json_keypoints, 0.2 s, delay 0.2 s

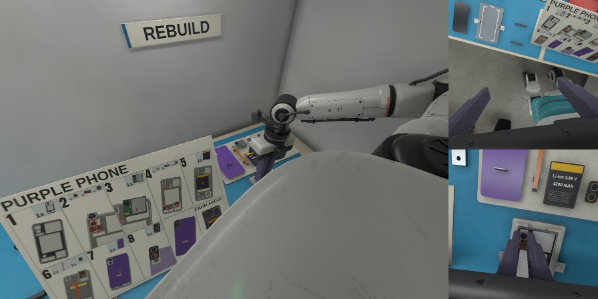R 278 -459 43, 5 10 -99, -39 -92 -11, 14. L 328 177 509, 0 0 -100, 0 -100 0, 128. Base. Head -51 44. Camera 121 -64 562, 45 -56 -69, -78 -63 0
{"right": {"points": [272.4, -470.1, 162.4, 285.0, -442.8, 45.0, 271.7, -474.3, 41.2]}, "left": {"points": [328.4, 176.4, 629.3, 328.4, 102.6, 509.2, 328.3, 250.6, 509.4]}, "base": [0.0, 0.0, 0.000], "head": [-0.891, 0.768]}

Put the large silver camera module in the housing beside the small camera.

{"right": {"points": [272.4, -470.1, 157.0, 284.4, -443.5, 39.5, 272.2, -472.3, 36.0]}, "left": {"points": [328.6, 176.3, 629.3, 328.5, 102.4, 509.2, 328.5, 250.4, 509.4]}, "base": [-0.3, 0.0, 0.000]}
